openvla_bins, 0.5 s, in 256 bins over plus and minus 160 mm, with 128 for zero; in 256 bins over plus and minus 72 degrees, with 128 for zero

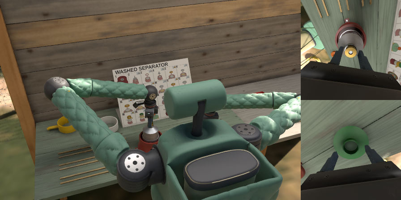R 363 188 1783, 1 84 54, 100 -2 1, 84. L 1 136 1666, 2 84 54, 12 -54 84, 46. Base. Camera 1199, -2 -84 -54

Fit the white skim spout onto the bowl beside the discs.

128 128 128 128 128 128 194 128 128 128 128 127 127 56 128 128 128
